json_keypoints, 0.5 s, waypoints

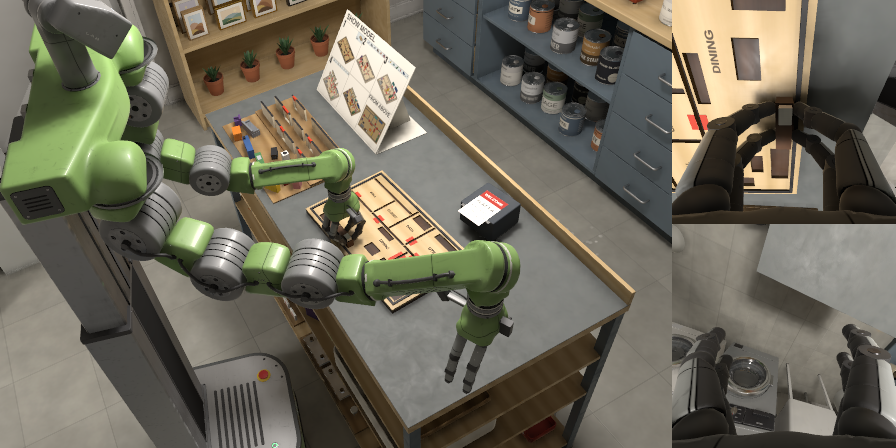R 623 -466 298, 0 0 -100, 76 64 0, 126, tips 18 -74 147, 18 74 147, -18 74 147, -18 -74 147. L 482 118 47, 0 -1 -100, -95 -32 0, 17, tips 18 17 146, 18 -17 147, -18 -17 146, -18 17 146. Base. Camera 327 -1055 1353, 8 68 -73, 97 -21 -10
{"right": {"points": [622.8, -466.8, 418.4, 567.1, -513.4, 298.1, 678.8, -419.3, 298.6], "thumb": [18.4, -73.8, 146.7], "index": [18.4, 73.7, 146.7], "middle": [-18.4, 73.7, 146.7], "ring": [-18.4, -73.7, 146.7]}, "left": {"points": [481.3, 119.7, 166.7, 463.8, 112.1, 46.8, 499.2, 124.1, 46.7], "thumb": [18.4, 16.6, 146.5], "index": [18.4, -16.8, 146.7], "middle": [-18.4, -16.6, 146.4], "ring": [-18.4, 16.9, 146.3]}, "base": [0.0, 0.0, 0.000]}

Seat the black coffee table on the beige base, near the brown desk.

{"right": {"points": [623.5, -466.5, 418.2, 567.7, -513.1, 298.0, 679.5, -419.0, 298.5]}, "left": {"points": [481.0, 121.6, 180.9, 450.6, 109.9, 61.0, 511.5, 130.7, 60.8], "thumb": [18.4, 31.6, 146.5], "index": [18.4, -32.5, 146.7], "middle": [-18.4, -32.4, 146.4], "ring": [-18.4, 32.4, 146.3]}, "base": [0.5, 0.1, 0.000]}
